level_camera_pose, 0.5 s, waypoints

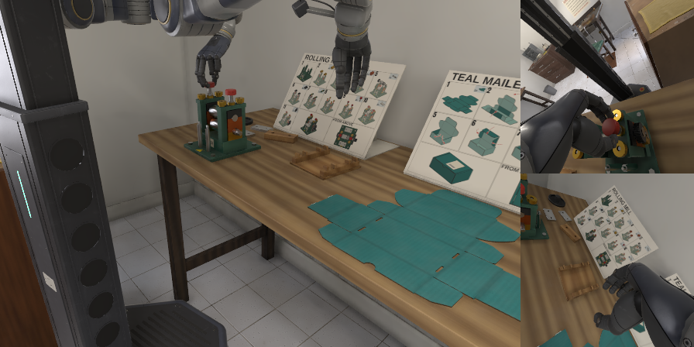R 184 164 833, 0 100 0, 27 0 96, 44, tips 15 17 124, 22 76 126, 4 76 126, -13 76 121, -27 78 109. L -159 208 1163, 0 100 -1, 53 0 85, 25, tips 14 -27 124, 24 -66 125, 6 -67 126, -10 -43 56, -22 -42 51. Base. Camera 411, 0 41 91, 100 0 0
R546541458500600500527500596044t500500500i500500500m500500500r500500500l500500500 L460552541500600499553500585025t500500500i500500500m500500500r500500500l500500500 B500500500

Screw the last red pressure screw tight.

Ri500501500 L460552541500600500498500600036t500505500i500495500m500494500l501501501
